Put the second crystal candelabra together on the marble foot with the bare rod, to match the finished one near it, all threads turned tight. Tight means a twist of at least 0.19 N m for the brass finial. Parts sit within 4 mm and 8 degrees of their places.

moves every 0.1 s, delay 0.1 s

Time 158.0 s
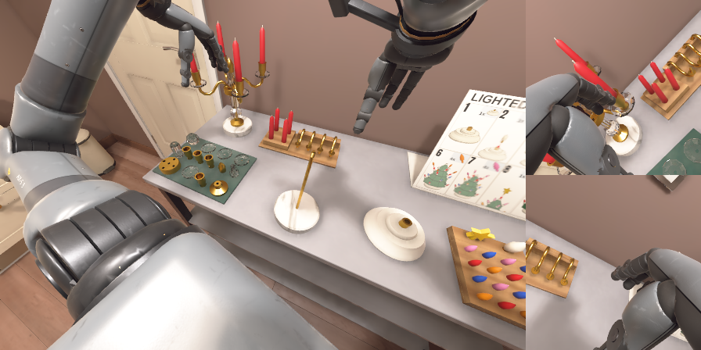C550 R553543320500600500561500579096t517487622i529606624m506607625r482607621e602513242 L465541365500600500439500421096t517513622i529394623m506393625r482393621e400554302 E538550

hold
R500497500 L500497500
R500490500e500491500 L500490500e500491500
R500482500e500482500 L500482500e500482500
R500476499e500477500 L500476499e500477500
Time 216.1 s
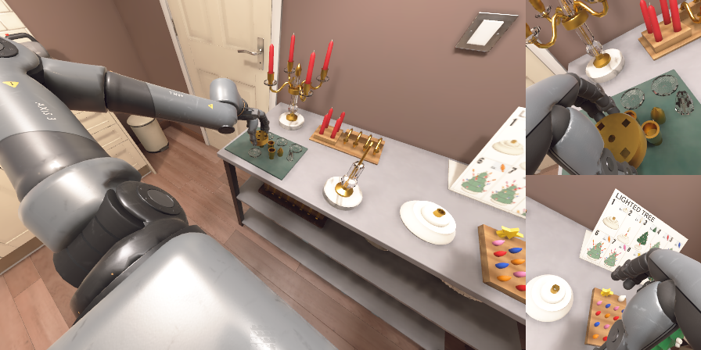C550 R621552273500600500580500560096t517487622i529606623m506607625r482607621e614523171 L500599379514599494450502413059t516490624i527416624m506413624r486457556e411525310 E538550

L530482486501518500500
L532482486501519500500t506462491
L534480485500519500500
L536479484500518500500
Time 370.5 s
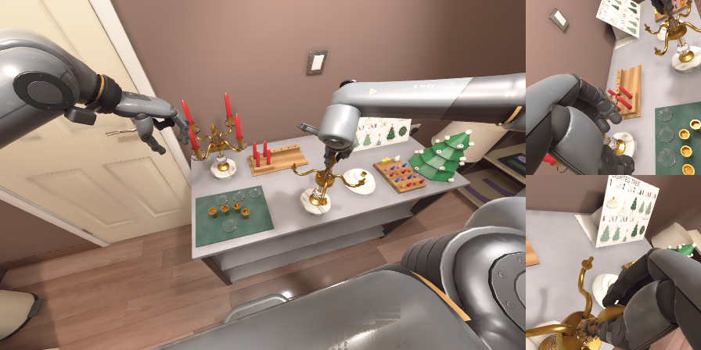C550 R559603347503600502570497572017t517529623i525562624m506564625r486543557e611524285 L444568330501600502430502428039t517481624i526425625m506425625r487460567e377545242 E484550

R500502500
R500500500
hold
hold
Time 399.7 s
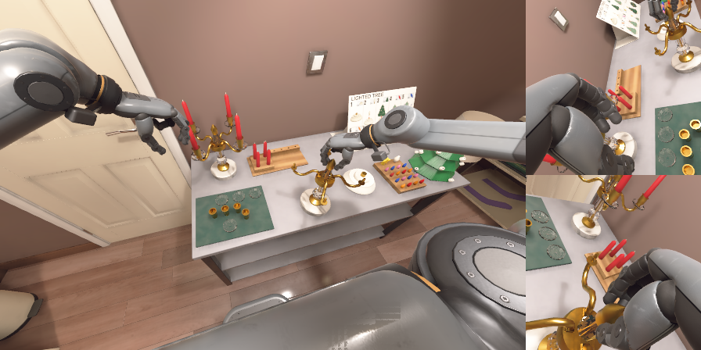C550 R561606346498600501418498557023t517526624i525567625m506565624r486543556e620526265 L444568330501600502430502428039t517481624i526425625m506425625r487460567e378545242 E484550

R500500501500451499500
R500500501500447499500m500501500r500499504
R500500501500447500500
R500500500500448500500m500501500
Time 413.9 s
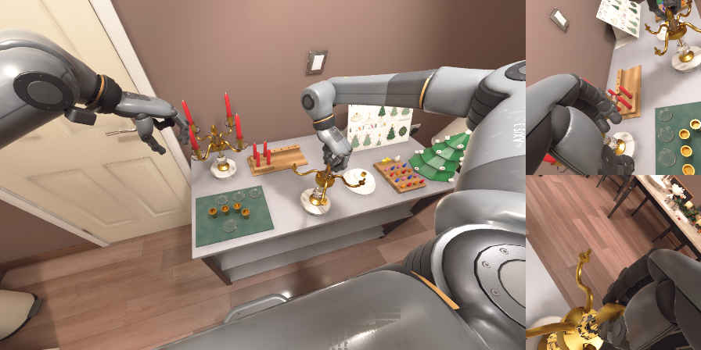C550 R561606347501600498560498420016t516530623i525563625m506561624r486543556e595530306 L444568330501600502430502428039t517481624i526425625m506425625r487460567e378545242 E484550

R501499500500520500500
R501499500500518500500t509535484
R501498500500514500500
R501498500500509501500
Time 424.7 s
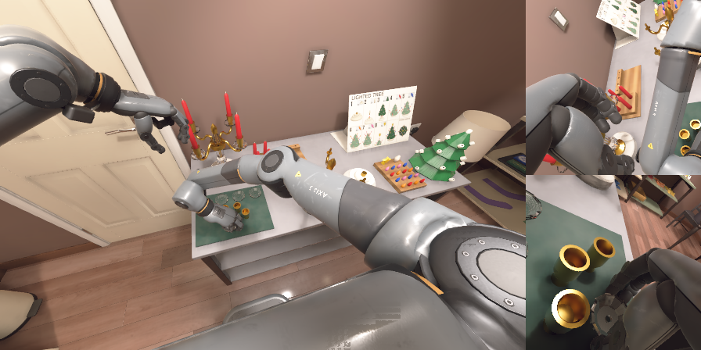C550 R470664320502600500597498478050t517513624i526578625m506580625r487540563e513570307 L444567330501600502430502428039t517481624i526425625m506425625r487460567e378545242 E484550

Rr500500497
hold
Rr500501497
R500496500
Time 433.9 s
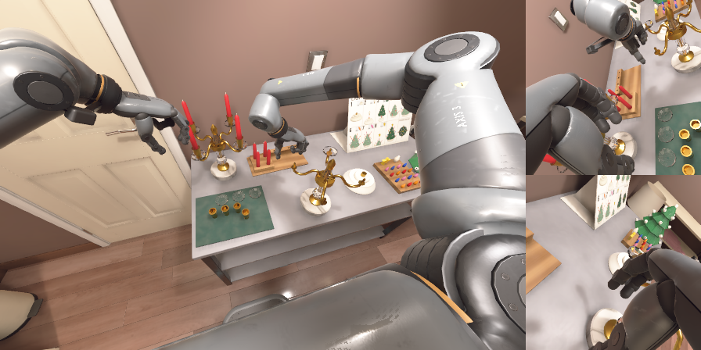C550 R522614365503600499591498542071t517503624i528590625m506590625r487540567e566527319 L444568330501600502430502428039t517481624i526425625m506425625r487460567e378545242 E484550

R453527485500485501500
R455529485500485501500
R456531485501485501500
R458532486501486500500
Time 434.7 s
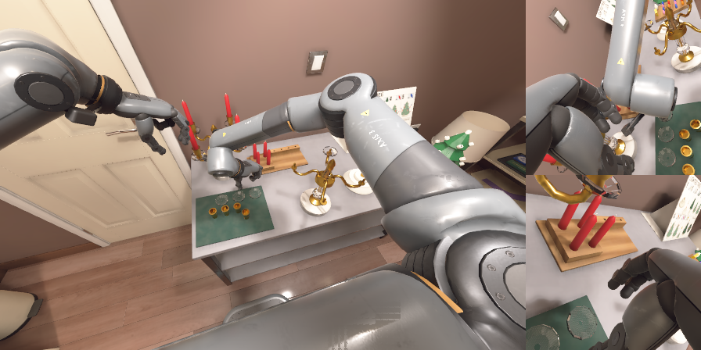C550 R484642353502600501563498578071t517503624i528590625m506590625r487540567e537545321 L444568330501600502430502428039t517481624i526425625m506425625r487460567e378545242 E484550

R484526495501488501500
R493516499500493501500
hold
hold
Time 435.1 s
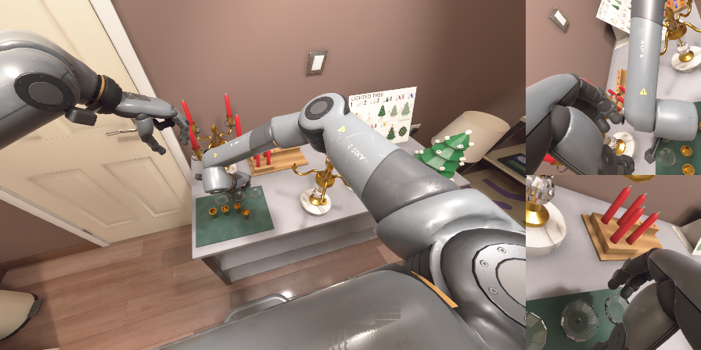C550 R478651351502600501551498586071t517503624i528590625m506590625r487540567e534550320 L444568330501600502430502428039t517481624i526425625m506425625r487460567e378545242 E484550

hold
R500501500i500501500m500499500
R498507502t500501500
R495515505t500505500i500498500m500497500r500500499
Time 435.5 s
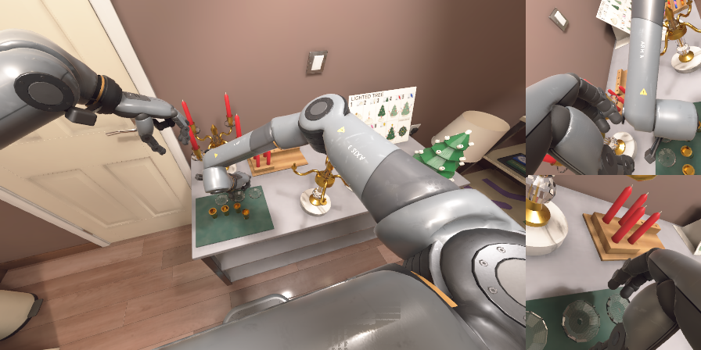C550 R478652351501600501551498586071t517503624i528591625m506590625r487540567e533551320 L444568330501600502430502428039t517481624i526425625m506425625r487460567e378545242 E484550

R494519506500501500500t500502500i500499500m500498500r500501500
R495520505t500502500
R497519503t500508500i500496500m500496500r500500499
R499517501t500499500i500498500m500501500r500499500
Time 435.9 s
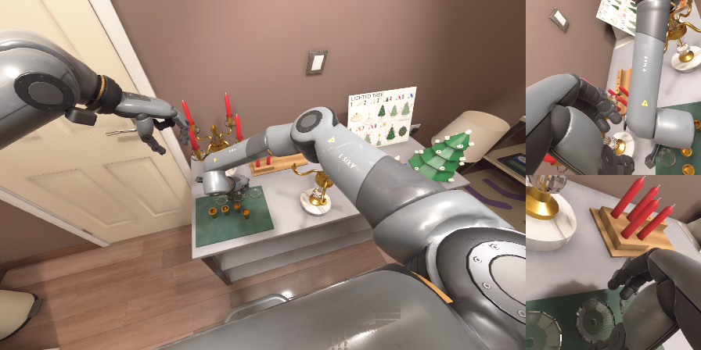C550 R475660353501600501552499585067t517506624i527590625m506588625r487541567e529558318 L444568330501600502430502428039t517481624i526425625m506425625r487460567e378545242 E484550

R499513501t500499500m500501500
R500510500t500496500r500500501
R500506500
hold
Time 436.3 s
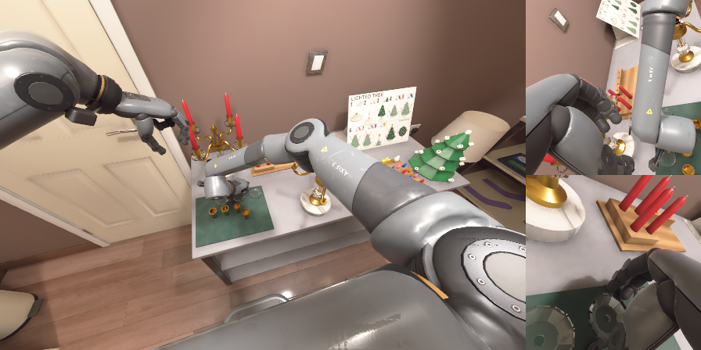C550 R475666354501600501552498585065t517506624i527587625m506588625r487540567e528561317 L444568330501600502430502428039t517481624i526425625m506425625r487460567e378545242 E484550

hold
hold
R500500500
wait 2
Rt500504500i500496500m500495500
hold
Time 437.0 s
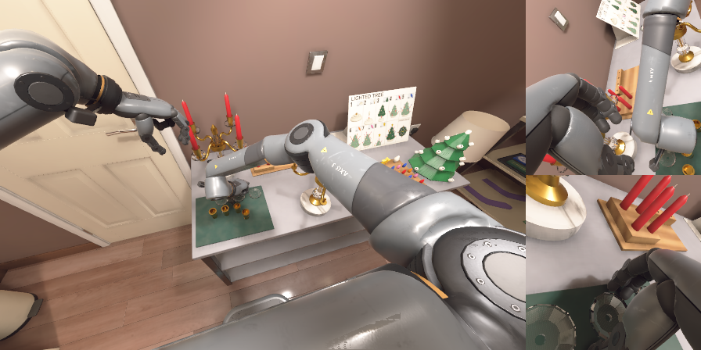C550 R475666354501600501552499585065t517506624i527587625m506587625r487540567e528561317 L444568330501600502430502428039t517481624i526425625m506425625r487460567e378545242 E484550

Rt500504500m500495500
Rt500504500i500496500m500495500
R501500500t500504500i500496500m500495500
Rt500504500i500496500m500495500
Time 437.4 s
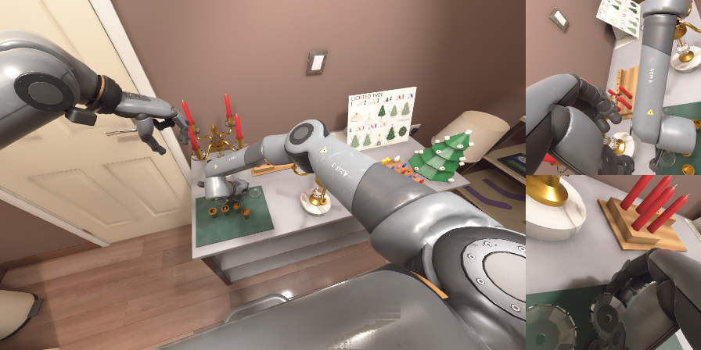C550 R475666354501600501552499585055t517510624i527582625m506581625r487540567e528561317 L444568330501600502430502428039t517481624i526425625m506425625r487460567e378545242 E484550

Rt500499500i500495500m500495500
R500500500t500499500i500495500m500500499
Ri500495500m500501500
Ri500499500m500499500
Rt501508500i500498500m500496500r500500499
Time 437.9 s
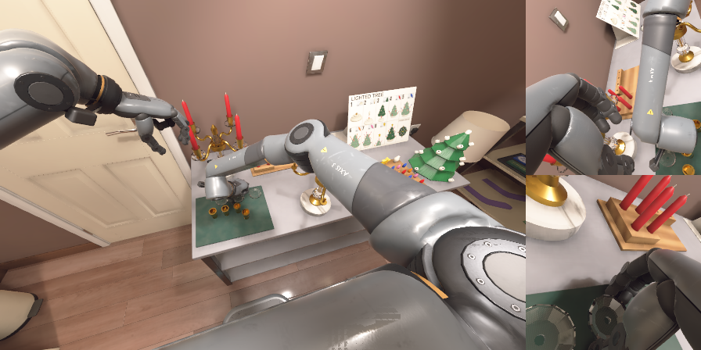C550 R475666354501600501552498585053t517508624i526577625m506579625r487540567e528561317 L444568330501600502430502428039t517481624i526425625m506425625r487460567e378545242 E484550

Rt501514499i500495499m500493499r500500497
Rt501518498i499492498m500492498
Rm500492498r500500497
Rt501517499i499491499m500490498r500500497
Rt501517498r500500497
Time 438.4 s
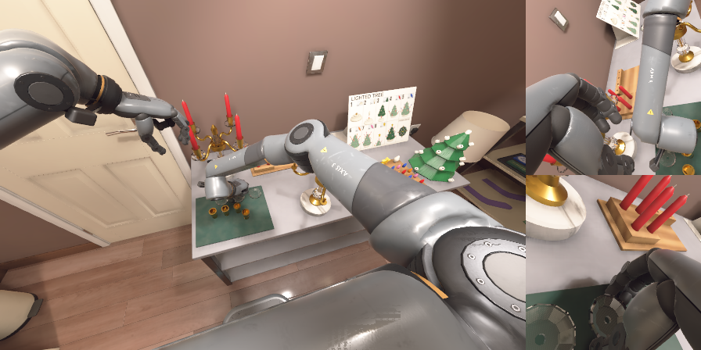C550 R475666354501600501552498585050t517511624i526576624m506578625r487540563e528561317 L444568330501600502430502428039t517481624i526425625m506425625r487460567e378545242 E484550

Rr500500497
Rr500500497
hold
R500497500r500501497
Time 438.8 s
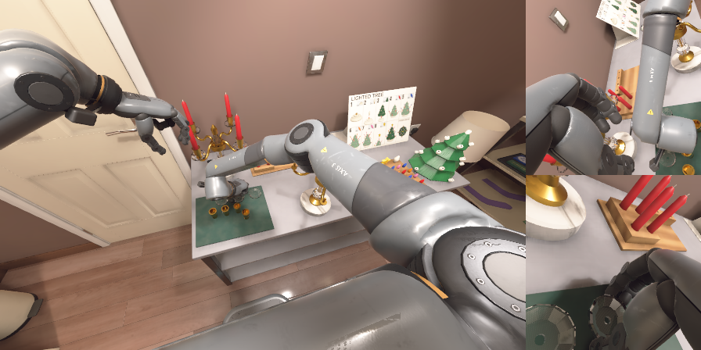C550 R475666354501600501552498585050t517510624i526576625m506577625r487540559e528561317 L444568330501600502430502428039t517481624i526425625m506425625r487460567e378545242 E484550

R500493500
R501486500500502500500
R503477500500505500500r500501499
R510468501500508500500
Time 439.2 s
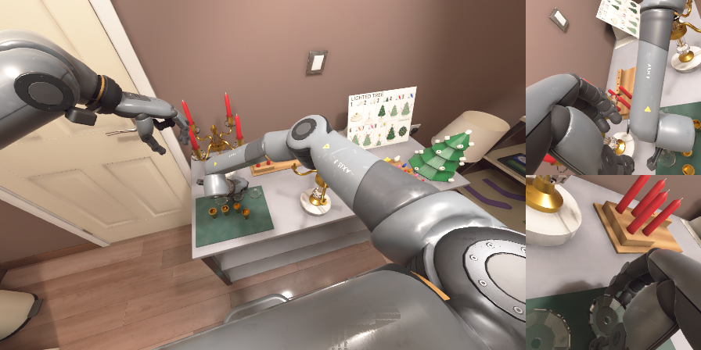C550 R476660354501600501555498583050t517510624i526576625m506577625r487541557e529557318 L444568330501600502430502428039t517481624i526425625m506425625r487460567e378545242 E484550

R520462501500511501500
R529460498500514501500
R533460495499514500500
R535461491499513500500
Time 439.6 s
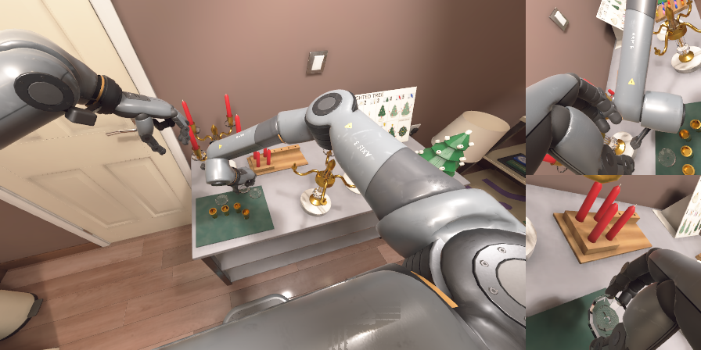C550 R487643353500600501570499572050t517510624i526576625m506577625r487542557e540545322 L444568330501600502430502428039t517481624i526425625m506425625r487460567e377545242 E484550

R536463489499513500500
R537465487499513500500
R538466485499513500500
R539466483499512500500
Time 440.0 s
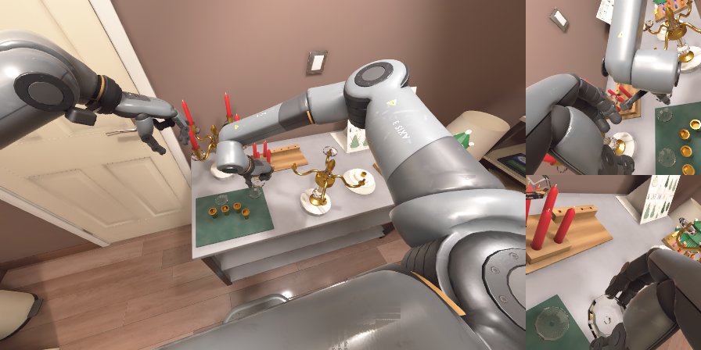C550 R502627347499600501582500557050t517511624i526576625m506577625r487542557e556533322 L444568330501600502430502428039t517481624i526425625m506425625r487460567e378545242 E484550

R539467483499512500500
R540469483499512499500
R541471483499512499500
R542473483499511500500
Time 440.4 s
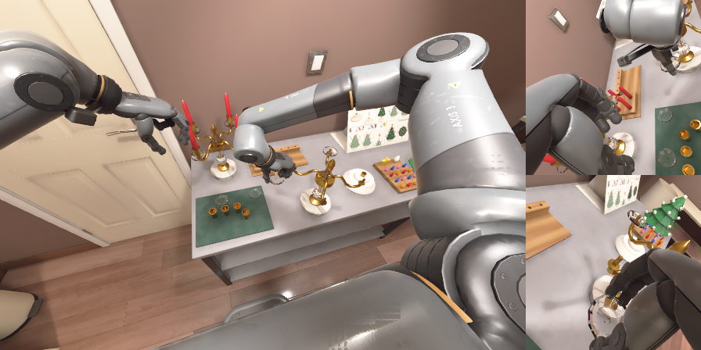C550 R519613340499600501591501542050t517511624i526576625m506577625r487542557e573525316 L444568330501600502430502428039t517481624i526425625m506425625r487460567e378545242 E484550

R544474484499511500500
R546477485500511500500
R548480486500511500500
R549483488499511500500
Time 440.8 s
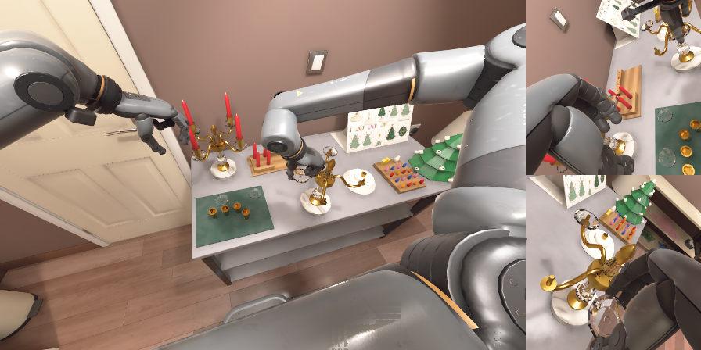C550 R539603333498600501596502527050t517511624i526576625m506577625r487542557e592520305 L444568330501600502430502428039t517481624i526425625m506425625r487460567e377545242 E484550

R551487490499510499500
R552494492499509499500
R553499495500509500500
R553504497500508500500
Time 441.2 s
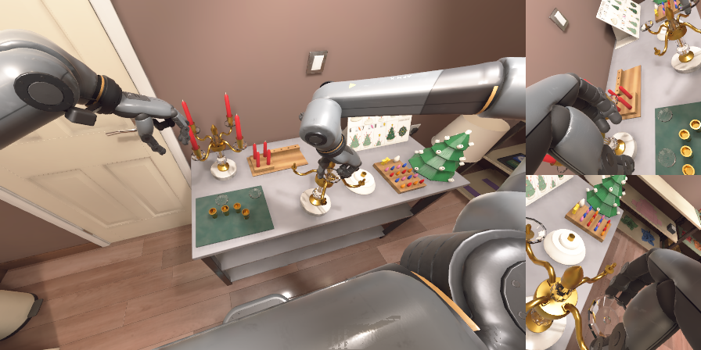C550 R561600330497600501599502513050t517511624i526576625m506577625r487542557e609522287 L444568330501600502430502428039t517481624i526425625m506425625r487460567e377545242 E484550

R552509499500507499500
R549513501500506499500
R546516502500505500500
R538516502500504500500
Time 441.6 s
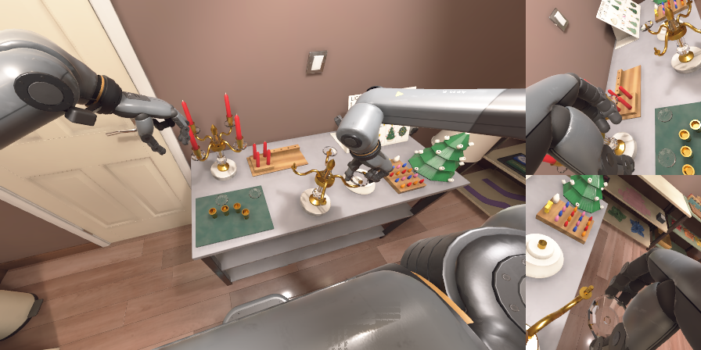C550 R583605330497600501600503504050t517511624i526576625m506577625r487542557e618525272 L444568330501600502430502428039t517481624i526425625m506425625r487460567e377545242 E484550

R528513502
R516508501500501499500
R506503500
hold
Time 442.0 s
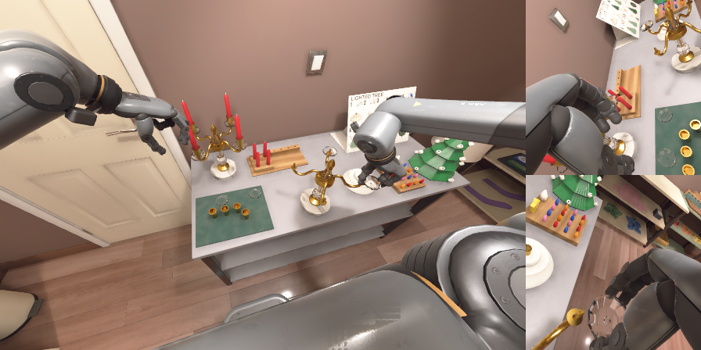C550 R591609330498600501600502502050t517511624i526576625m506577625r487542557e619526268 L444568330501600502430502428039t517481624i526425625m506425625r487460567e377545242 E484550

hold
hold
Rt500517499r500501500
R500500502
R499500508
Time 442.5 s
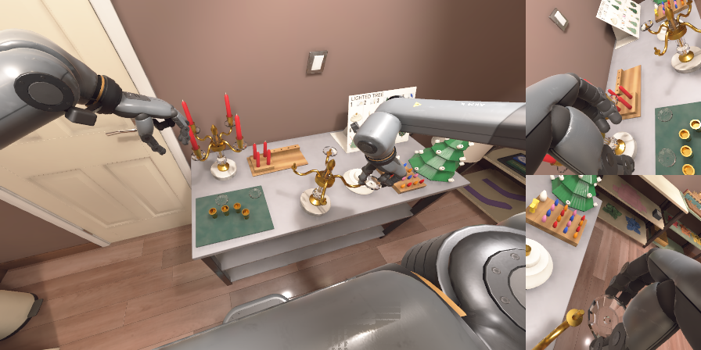C550 R591609330498600501600502502050t516510624i526576625m506577625r486543557e619526268 L444568330501600502430502428039t517481624i526425625m506425625r487460567e377545242 E484550

R499501514500500501500
R499502516
R499502515499500501500
R499501509
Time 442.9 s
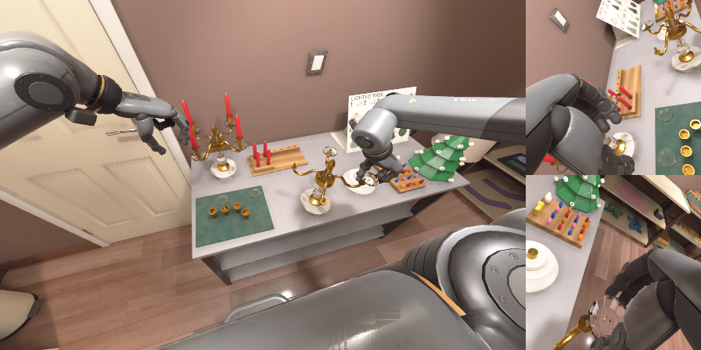C550 R590610336497600501600503502050t516510624i526576625m506577625r486543557e617526274 L444568330501600502430502428039t517481624i526425625m506425625r487460567e377545242 E484550

hold
hold
hold
hold
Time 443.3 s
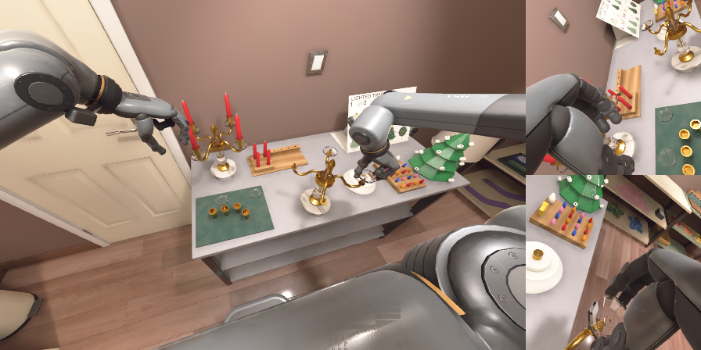C550 R590610338497600500600503502050t516510624i526576625m506577625r486543557e617526274 L444568330501600502430502428039t517481624i526425625m506425625r487460567e377545242 E484550

hold
R500502500
R500504500
R500505500
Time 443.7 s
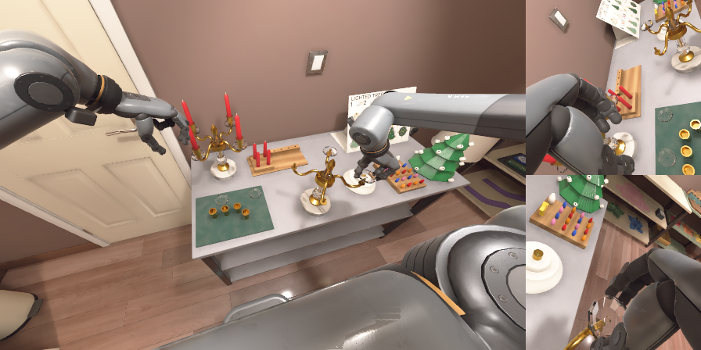C550 R590611338497600500600503502050t516510624i526576625m506577625r486543557e617526275 L444568330501600502430502428039t517481624i526425625m506425625r487460567e377545242 E484550

R500504500t502518498
R500503500
R500504500
R500505500
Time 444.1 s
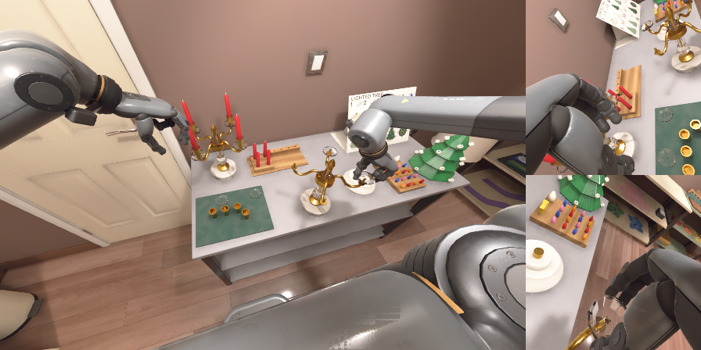C550 R590613338497600500600503502050t516510624i526576625m506577625r486543557e617526276 L444568330501600502430502428039t517481624i526425625m506425625r487460567e378545242 E484550

R500505500
R500505500
R500505500
R500505500
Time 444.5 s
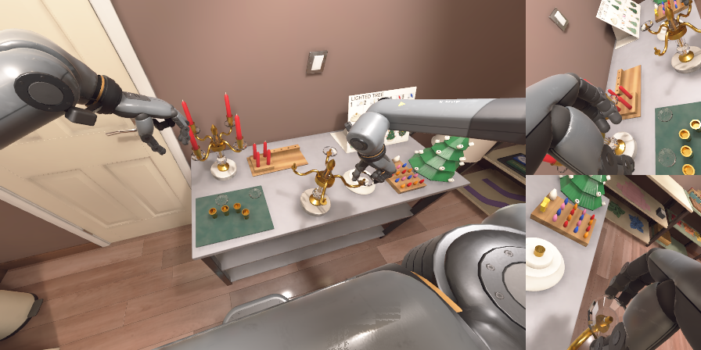C550 R590615338497600500600503502050t516510624i526576625m506577625r486543557e616526277 L444568330501600502430502428039t517481624i526425625m506425625r487460567e377545242 E484550

R500505500
R500506500
R500506500
hold
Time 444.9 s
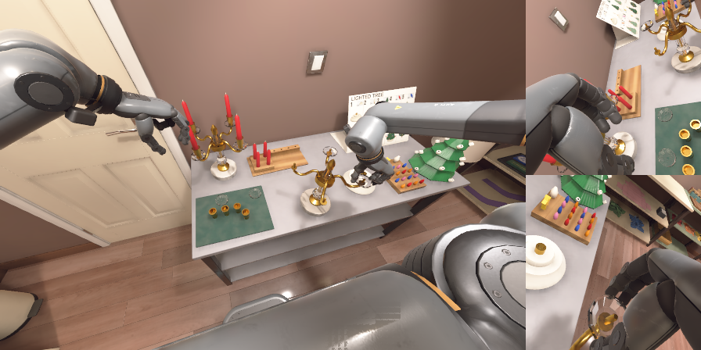C550 R590617338497600500600503502050t516510624i526576625m506577625r486543557e616526278 L444568330501600502430502428039t517481624i526425625m506425625r487460567e377545242 E484550

R500499500
hold
hold
hold
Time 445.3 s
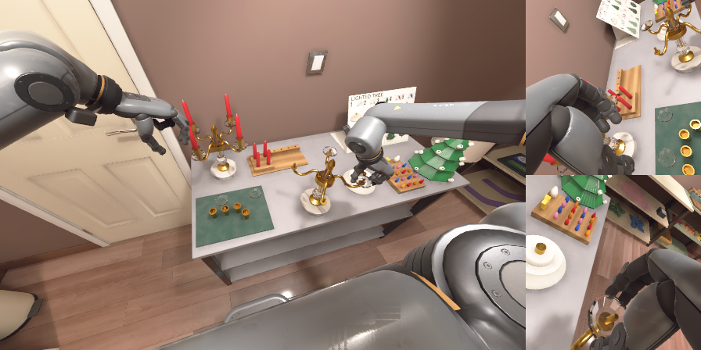C550 R590617338497600500600503502050t516510624i526576625m506577625r486543557e616526278 L444568330501600502430502428039t517481624i526425625m506425625r487460567e377545242 E484550

R500500499
hold
Rt501509499i500496499m500495499
Rt499500500i500499500m500499500
Rt500499500i500501500m500501500
Rt500499500i500502500m500502500
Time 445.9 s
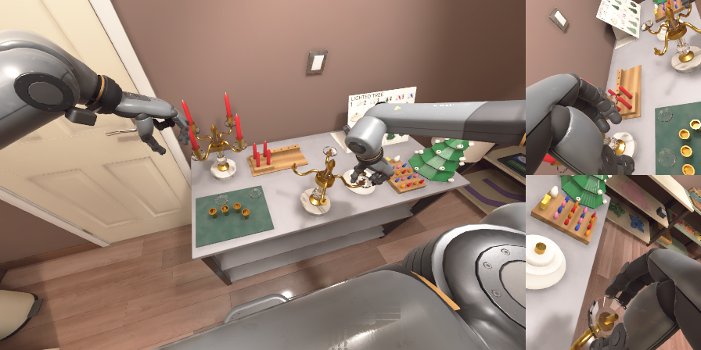C550 R590617338497600500600503502052t516509624i526576625m506578625r486543557e616526278 L444568330501600502430502428039t517481624i526425625m506425625r487460567e377545242 E484550

Rt500499500i500503500m500503500
Rt500498500i500503500m500503500
Rt500492500i501511500m500510500r500499504
Ri501512500m500510500r500499505
Rt501496500i501509500r500499505
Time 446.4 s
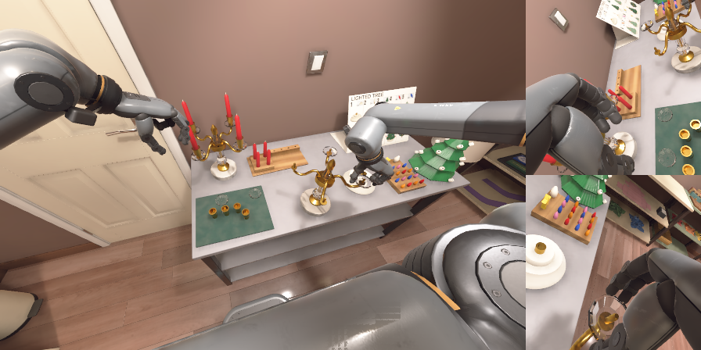C550 R590617338497600500600503502065t516504624i527584625m506585625r487542559e616526278 L444568330501600502430502428039t517481624i526425625m506425625r487460567e377545242 E484550

Rt501501500r500499505
Rr500499504
Rr500499504
R500495500
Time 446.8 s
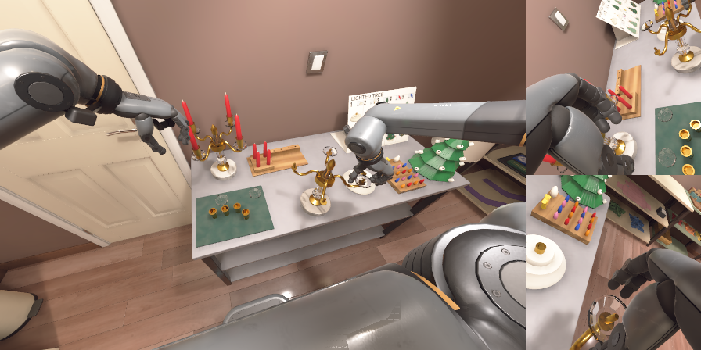C550 R590617338497600500600503502071t517502624i528590625m506590625r487541565e616526278 L444568330501600502430502428039t517481624i526425625m506425625r487460567e377545242 E484550

R500487500
R497481499
R494479497500498500500
R484480493500496499500
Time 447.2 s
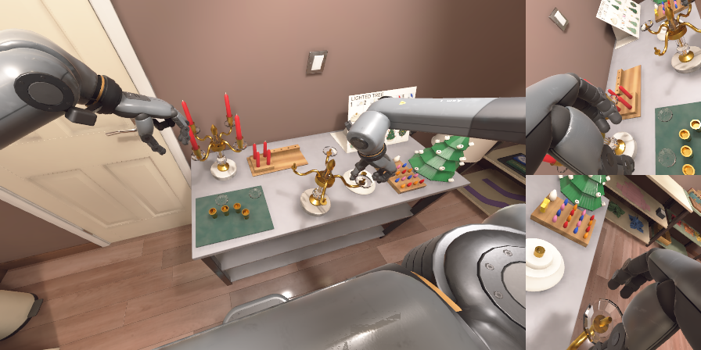C550 R589611337497600500600503502071t517503624i528590625m506590625r487541566e617526275 L444568330501600502430502428039t517481624i526425625m506425625r487460567e377545242 E484550

R469483489500495499500
R458487487500494499500
R451492486500494499500
R448497488500494499500
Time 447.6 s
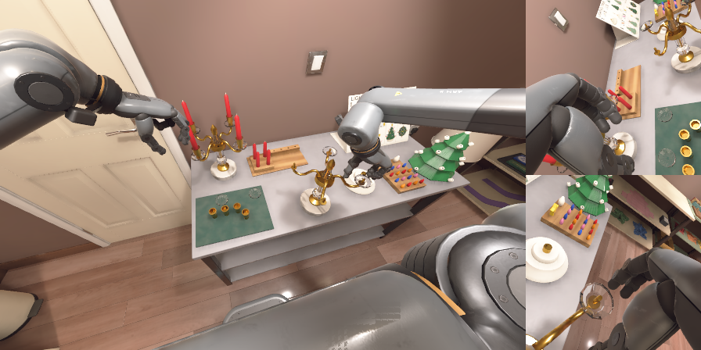C550 R575604333498600501599502510071t517503624i528590625m506590625r487541566e614525281 L444568330501600502430502428039t517481624i526425625m506425625r487460567e377545242 E484550

R447502490499493500500e475494539
R448506493499493500500e469497542
R448510497500494500500e463501544
R448515500500494500500
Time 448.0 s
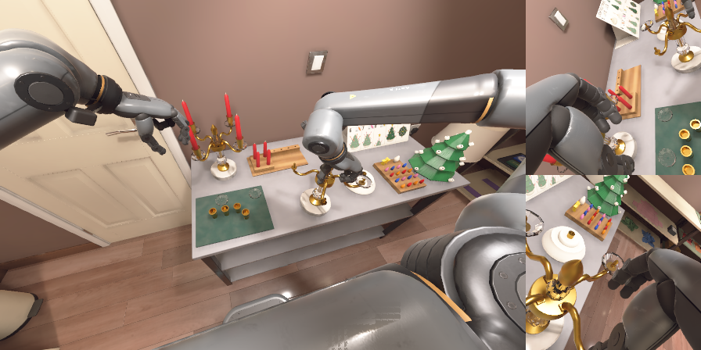C550 R552606329499600500598501520071t517503624i528590625m506590625r487541566e601524299 L444568330501600502430502428039t517481624i526425625m506425625r487460567e377545242 E484550

R449518503500494500500
R451521506500494500500
R454524510500494500500
R456526514500494500500
